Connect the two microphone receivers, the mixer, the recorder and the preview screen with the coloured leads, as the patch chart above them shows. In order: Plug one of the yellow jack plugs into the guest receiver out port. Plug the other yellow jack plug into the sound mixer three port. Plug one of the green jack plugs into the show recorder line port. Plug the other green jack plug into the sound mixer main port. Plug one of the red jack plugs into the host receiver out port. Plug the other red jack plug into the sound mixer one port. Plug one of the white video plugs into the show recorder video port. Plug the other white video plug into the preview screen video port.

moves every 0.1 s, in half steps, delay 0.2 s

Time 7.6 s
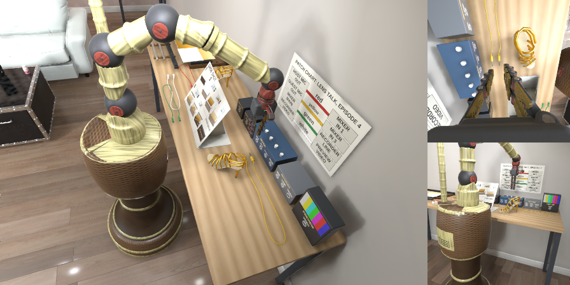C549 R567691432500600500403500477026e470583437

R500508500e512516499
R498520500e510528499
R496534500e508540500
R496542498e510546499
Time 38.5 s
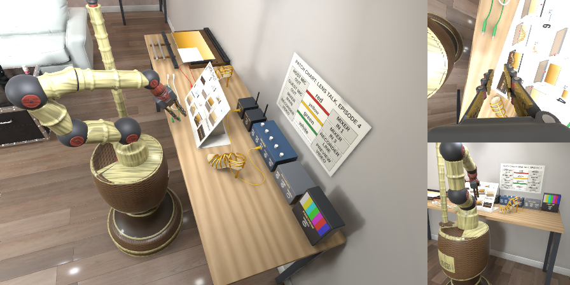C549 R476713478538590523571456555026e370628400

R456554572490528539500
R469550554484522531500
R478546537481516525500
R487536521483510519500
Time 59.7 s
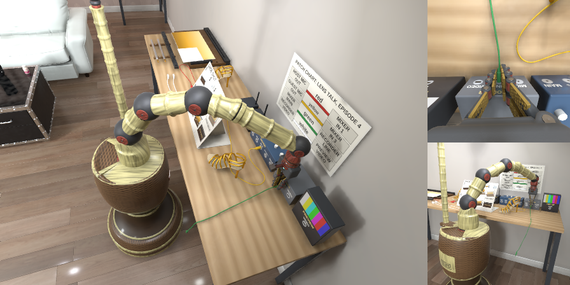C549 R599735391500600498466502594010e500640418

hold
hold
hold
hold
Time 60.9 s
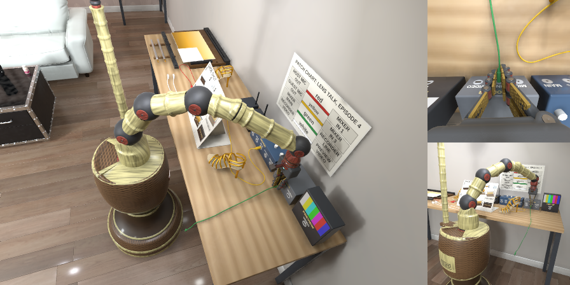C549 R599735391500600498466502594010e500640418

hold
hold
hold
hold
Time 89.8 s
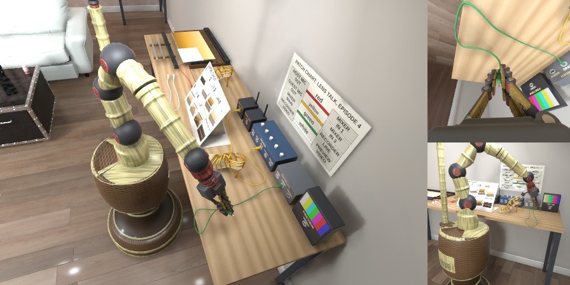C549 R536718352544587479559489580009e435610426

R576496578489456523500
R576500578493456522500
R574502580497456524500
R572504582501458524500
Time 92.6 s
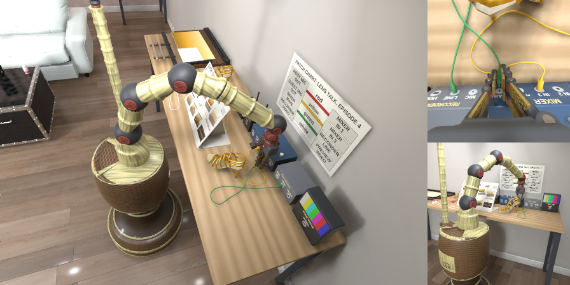C549 R582735419501600499468501595009e485627431

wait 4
R500498500
R504498502500498500500
R506500502
R506500504500498500500
R506500504500496500500
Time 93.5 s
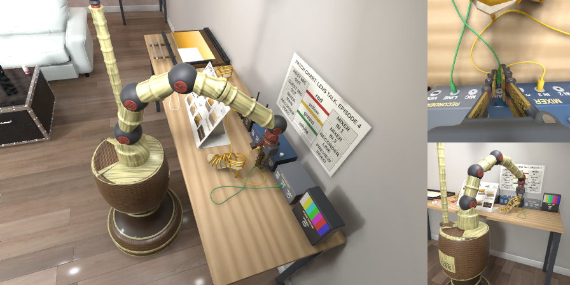C549 R583736420501600499468501595009e486627431

R506498504
R506498502500498500500
R506496502
R506496502
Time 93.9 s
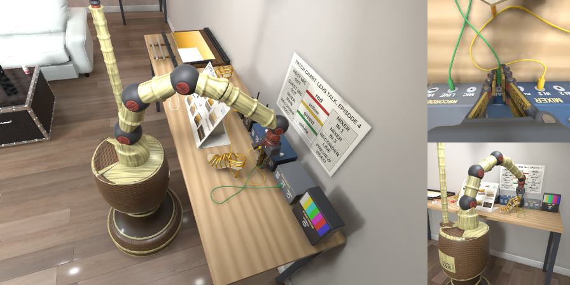C549 R585736420500600499466501594009e488629431

R504496502
R504498504
R506496504
R508498504
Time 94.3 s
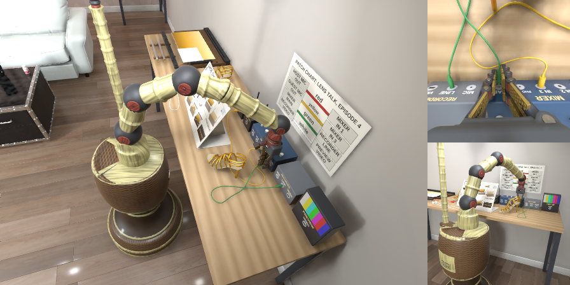C549 R586736421500600499465501594009e489629432

R510498503
R512498505
R512498505
R512498505
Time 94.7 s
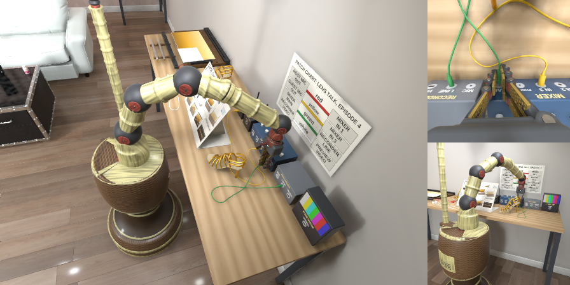C549 R588736421500600499465501594009e490630432

R514498505
R516498507
hold
R506496504
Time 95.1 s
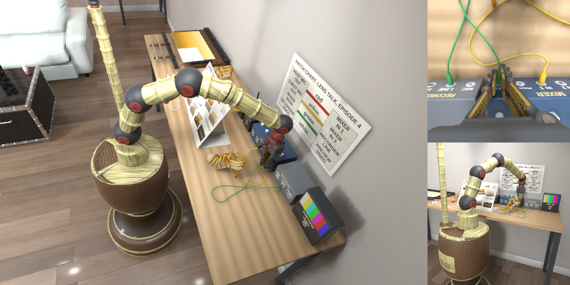C549 R589736421499600499465501594009e492631432

R502496502
R498496500
R496496500
R494496498
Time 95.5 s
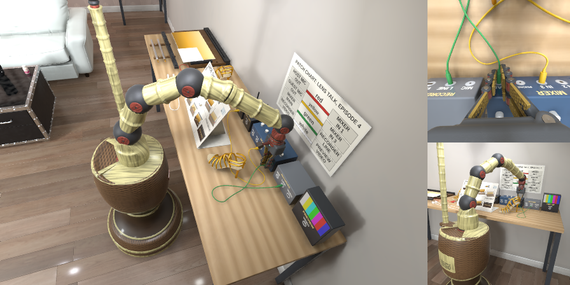C549 R589736422499600499465501594009e492632432

hold
hold
R494496500500500500517
hold
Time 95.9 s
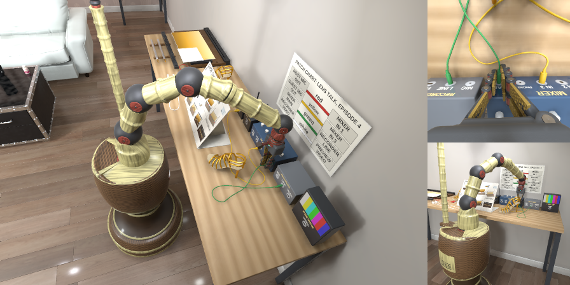C549 R589736422500600499465501594009e491631432

hold
hold
hold
hold
hold
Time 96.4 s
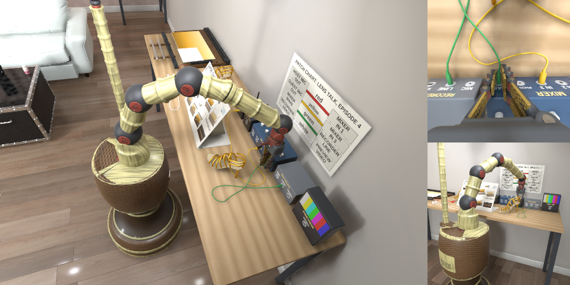C549 R589736422500600499465501594015e491630432

hold
R498496500
R498492500
R496484500500500498500
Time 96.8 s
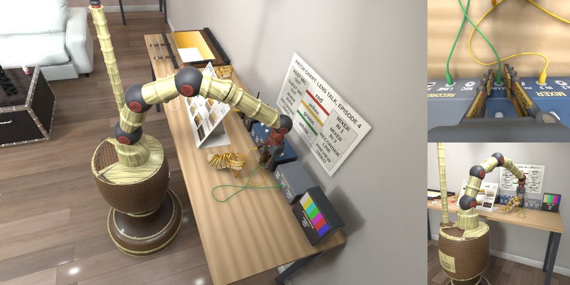C549 R589736422500600499465501594026e491630432

R496474500500500496500
R494458504500500494500
R491438511499500488500
R485418519499500482500
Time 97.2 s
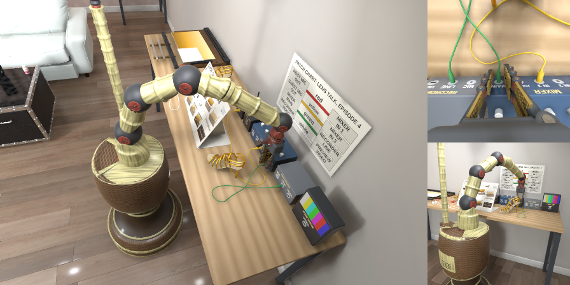C549 R588733422502600499465502594026e489629432

R474400531501502476500
R464388548503506474500
R455382566505510472500
R448380581506514470500
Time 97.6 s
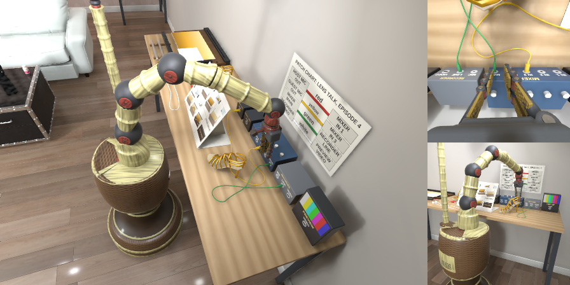C549 R585716427516599499467507594026e476620434

R441380593513516471500
R435380602519520473500
R433382606523522475500
R432388608527522477500
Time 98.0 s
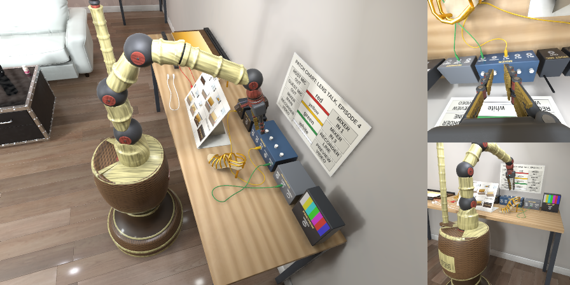C549 R572688448540592502481506598026e442606440

R430396608533522478500
R430410608539522480500
R432428608541520484500
R432450608543518488500
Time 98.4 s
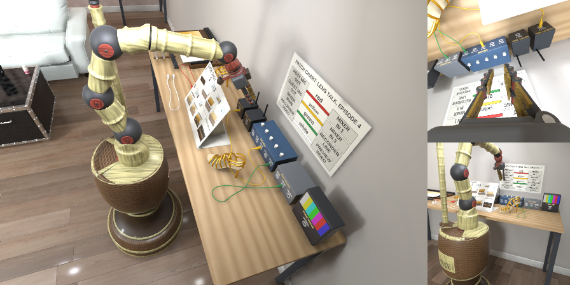C549 R560669468555583511495490599026e423604439

R434470610546516492500
R432482610546514498500
R434492610544512506500
R434498610543512514500
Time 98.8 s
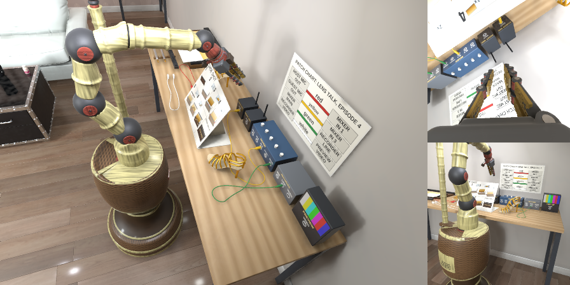C549 R544660494565570528507457590026e404605432

R434500610541512520500
R434498612539510522500e515506489
R434498612537510524500
R436500612536510528500
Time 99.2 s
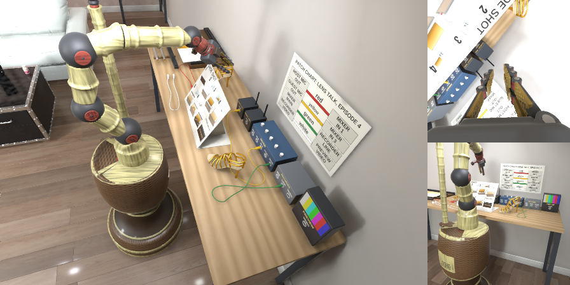C549 R531660517562566542521435573026e404606427

R436500612534510530500
R436506612530510532500
R434514612526512535500
R436526614520512537500
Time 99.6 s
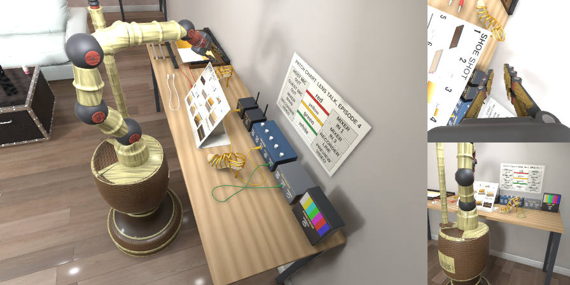C549 R520660537554566552538426556026e409606427

R436544614512514541500
R438560613504516544500
R440576609498516544500
R443590603494518542500
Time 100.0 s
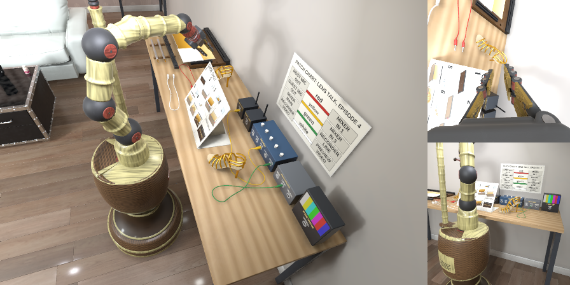C549 R507667561541573555562434542026e418605436

R451600591488520539500
R458604576484520535500
R469608558482518531500
R478608541479516525500
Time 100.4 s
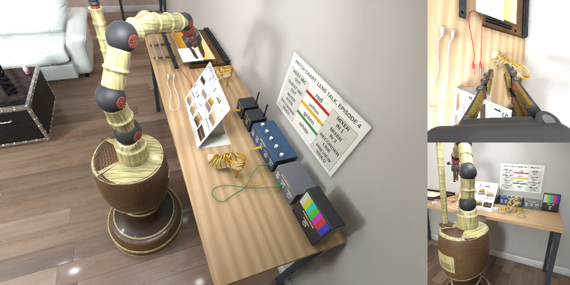C549 R496689584524587543585460533026e432608463

R485606527475514521500
R491604517473510519500
R496600508473506517500
R500592504473504515500
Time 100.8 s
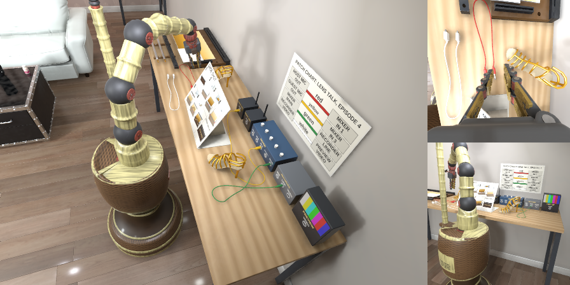C549 R493708591514595527593478529026e439613478

R500580502475502511500
R500564502478500509500
R498546500482500507500
R498528498488500505500
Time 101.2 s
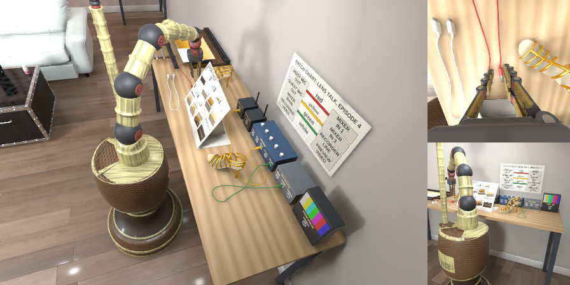C549 R493729592503600506595495530026e448626498

R498514498494500502500
R498504498498500502500
hold
R500498498
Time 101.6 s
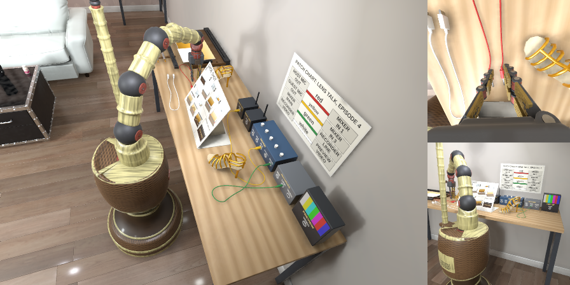C549 R493734593500600500596500530026e450630502

hold
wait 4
R498494496
hold
hold
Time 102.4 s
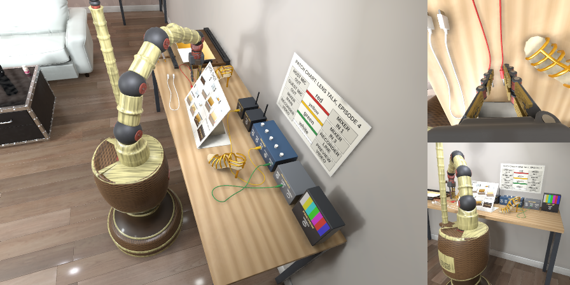C549 R493734593500600500596500530026e451630503

hold
R504508494500494500500e509502514
R510518491500486500500
R514526491500484500500
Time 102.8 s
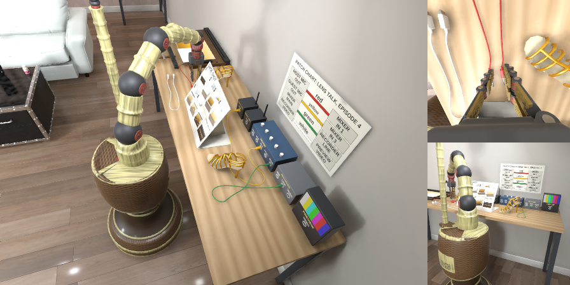C549 R493734592500600500596500530026e451630503

R512532491500484500500
R506528494
R500524496
R498516498
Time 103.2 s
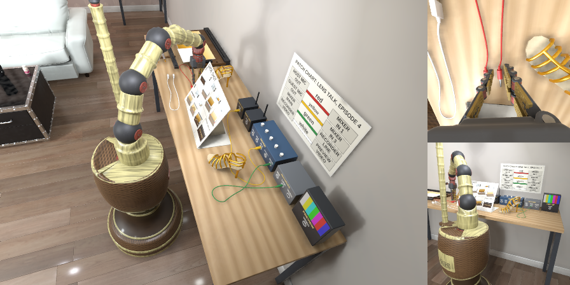C549 R496740591500600500592501539026e453631504

R498510498
hold
hold
R498500496500500500474
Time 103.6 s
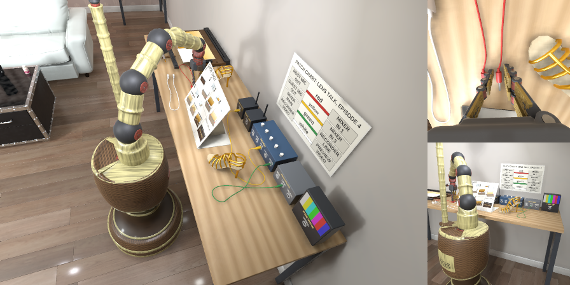C549 R496744591500600500591500540026e453632505

hold
hold
hold
hold
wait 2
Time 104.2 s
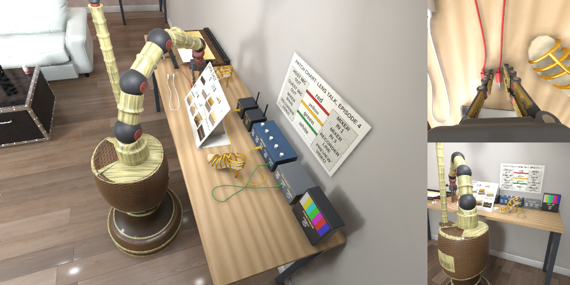C549 R496744591500600500591500541022e453632505

hold
hold
hold
R498496498
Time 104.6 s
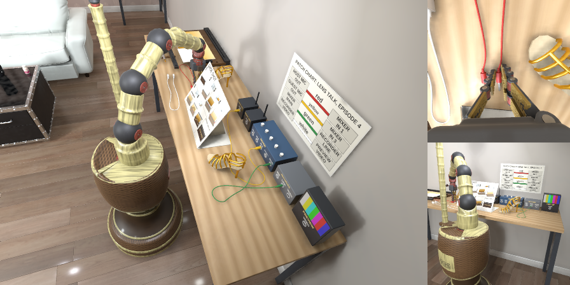C549 R496744591500600500591500540014e453632505

R498492498
R500484498500498500500
R502474498
R506462496502496500500
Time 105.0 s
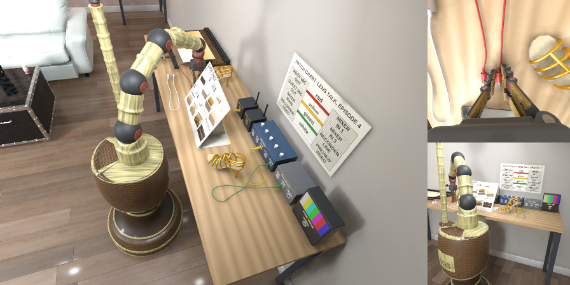C549 R496744591500600500591501541013e453632505

R514452493502494500500
R527440489500492500500
R545432486500492500500
R563432479500492500500
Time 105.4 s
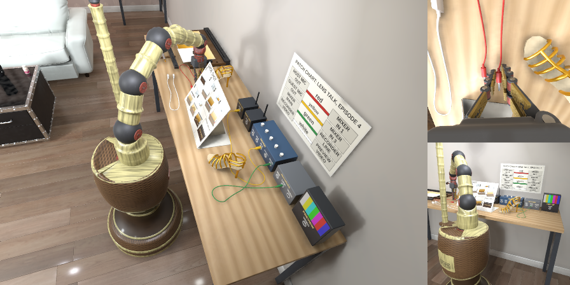C549 R498736590500600501590500544013e453630503

R580440468500490500500
R590452453500488500500
R591462439500488498500
R584476421500490498500
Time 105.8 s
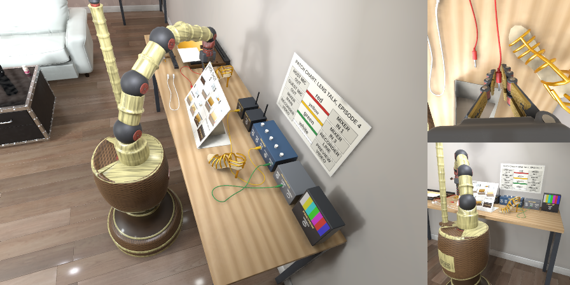C549 R513723585499600501587500550013e457628499

R575484408500488498500
R565494394500488500500
R556500389500488498500
R548508383500486498500
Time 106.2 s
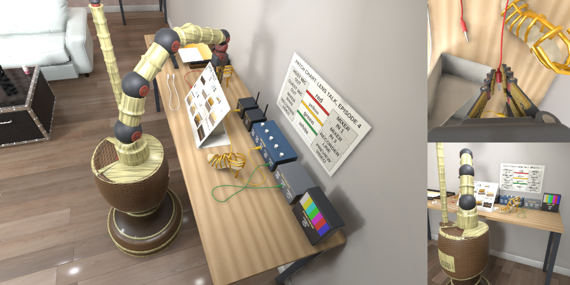C549 R532720565499600501581500558013e464624488

R542510382498486498500
R540512382498484500500
R540514382498482500500
R540514382500480500500
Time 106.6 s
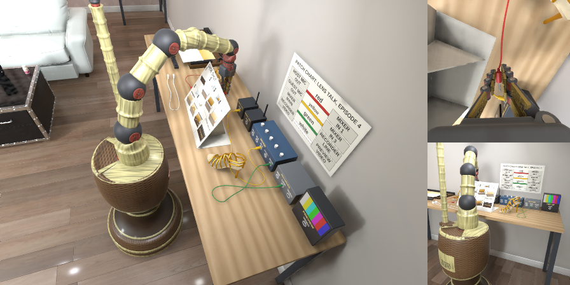C549 R540722544500600501576499565013e465620479

R538514382500476498500
R534514386498468498500
R532516392498462498500
R529520402498454498500
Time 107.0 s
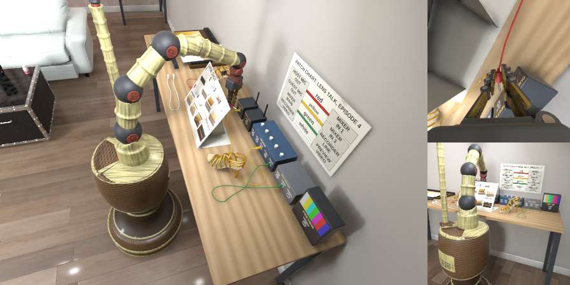C549 R548726519500600501564499576013e466617468

R523524413500448500500
R520524427500442498500
R513524443498438498500
R506524460498438498500
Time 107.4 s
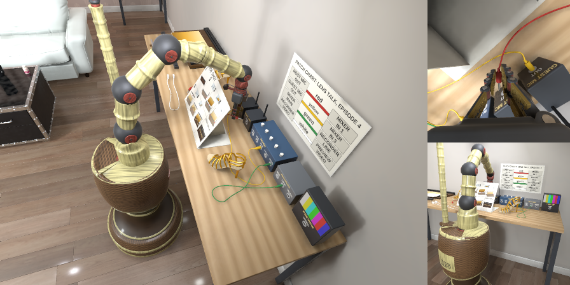C549 R554731500499600501535499594013e468617461

R503518474498440498500
R501512482500448498500
R501506490500458500500
R500502496500468500500
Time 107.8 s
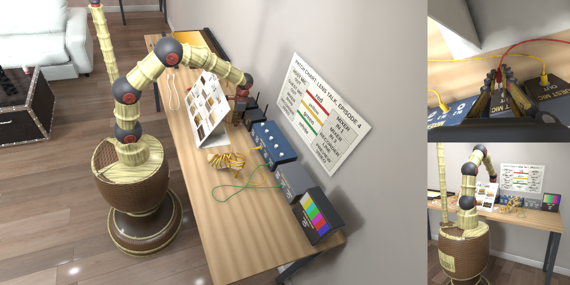C549 R556736492500600500487500599013e470618458

R498500500498476500500
R498498500500486498500
R498496498500492500500
hold
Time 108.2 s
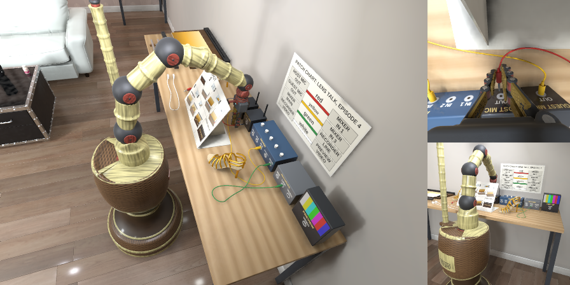C549 R556737492500600499470501595013e470618459

hold
hold
hold
hold
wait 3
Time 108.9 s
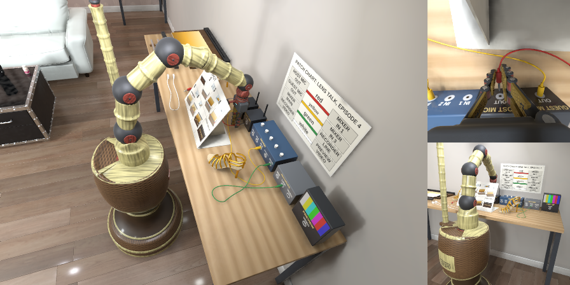C549 R556737492500600499468501595013e470618459

hold
R500496500
R504494502500498500500
R506492502
R508492502500498498500
R506492502502498498500
R506492502
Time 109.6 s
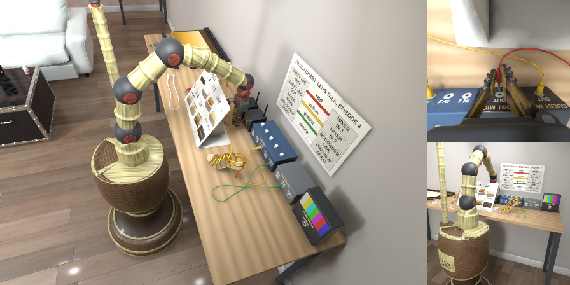C549 R558737492500600499467501594013e471619459

R506494500500498500500
R506496500
R504498500
R504496500
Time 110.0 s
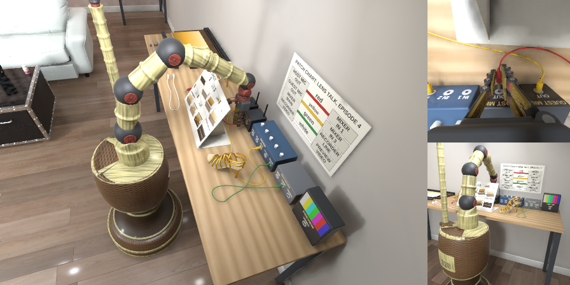C549 R559736493500600499466501594013e472619459

R506496502
R508496502
R510498503
R508498502
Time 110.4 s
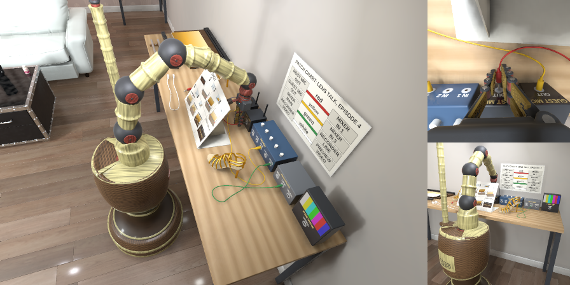C549 R561736494500600499466501594013e474620460

R508496502
R510496503
R512496503
R514496503
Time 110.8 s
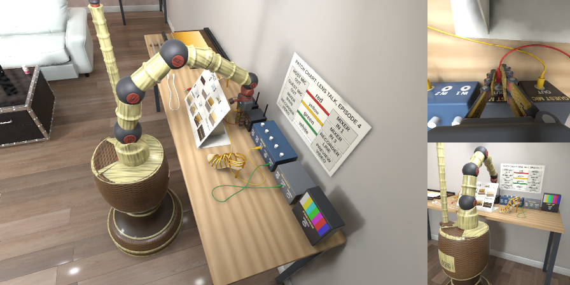C549 R563736494500600499466501594013e475621461

R510496503
R512496503
R516496505
R518496507
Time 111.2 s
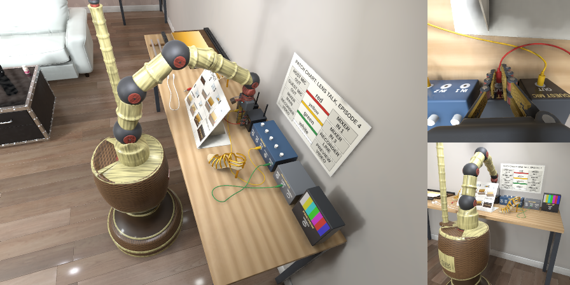C549 R564736495500600499466501594013e477622461

R520496507
R514496505
R510496503
hold
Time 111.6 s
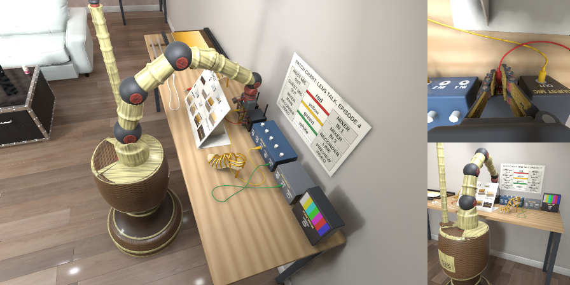C549 R567736495499600498466501594013e479623462

R504496502
R500496500
R496496498
R494496498
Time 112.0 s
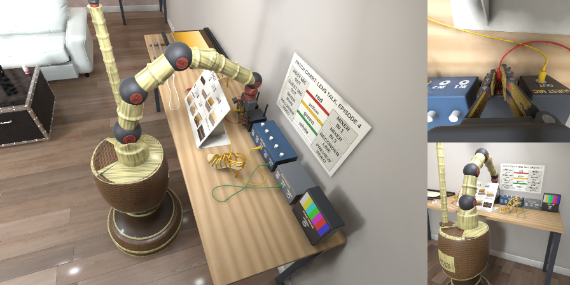C549 R567736495499600498466501594013e479623462

hold
R494496498
hold
hold
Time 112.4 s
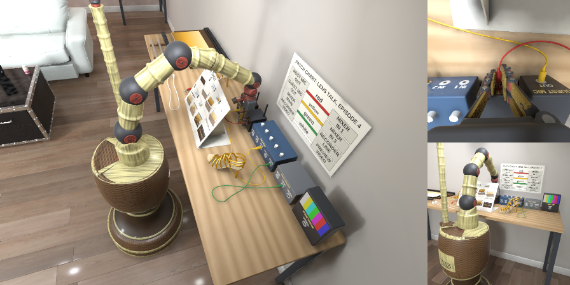C549 R567736495500600499466501594013e478623461

R498496498
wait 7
R498496498500500500513
hold
hold
